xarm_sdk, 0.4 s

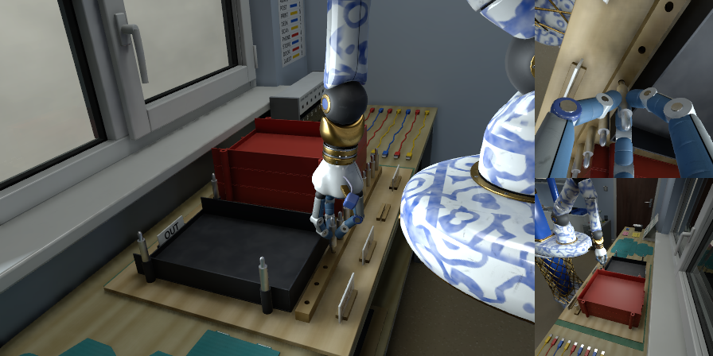R 360 -18 79, 9 0 -100, 100 0 9, 8, tips 0 -11 146, 10 5 146, -12 6 146. Base. Camera 152 642 519, 41 -81 -42, -90 -42 -8
arm.set_servo_cartesian([360.3, -17.5, 78.5, 174.8, -0.2, 90.3])
arm.set_gripper_position(49)
arm.move_thumb(0.0, -11.4, 145.9)
arm.move_index(10.2, 5.4, 145.9)
arm.move_middle(-11.6, 6.4, 145.8)
base.move(0.0, 0.0, 0.0)

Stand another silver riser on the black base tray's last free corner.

arm.set_servo_cartesian([390.7, -58.3, 129.1, 175.3, -0.1, 94.9])
arm.set_gripper_position(0)
arm.move_thumb(0.0, 2.9, 138.2)
arm.move_index(-8.4, -4.6, 133.9)
arm.move_middle(6.0, -3.8, 134.2)
base.move(-0.2, -0.1, 0.0)
